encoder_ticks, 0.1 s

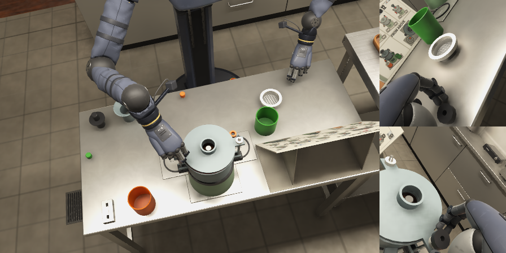R joints 38 38 -18 98 50 -83 1, 594 -278 268, -1 1 -100, 93 38 0, 31, tips 15 24 124, 24 70 125, 7 69 125, -10 43 56, -22 42 51. L joints 35 77 -97 116 -7 -17 65, 312 290 16, -1 0 -100, -79 62 1, 44, tips 15 -17 124, 23 -76 125, 6 -76 126, -10 -41 66, -22 -39 60. Torso joints 774. Base. Camera 1023 -286 1178, -47 7 -88, 32 94 -9
2475,2485,1838,3164,2618,1099,2058,31,15,24,124,24,70,125,7,69,125,-10,43,56,-22,42,51,2449,2929,948,3366,1972,1856,2789,44,15,-17,124,23,-76,125,6,-76,126,-10,-41,66,-22,-39,60,774,0,0,2048

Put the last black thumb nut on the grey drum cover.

2475,2485,1838,3165,2618,1099,2059,34,15,22,124,24,71,125,7,71,125,-10,41,59,-22,41,55,2449,2929,948,3367,1972,1855,2789,44,15,-17,124,23,-77,125,6,-76,126,-10,-41,65,-21,-39,60,774,0,0,2048
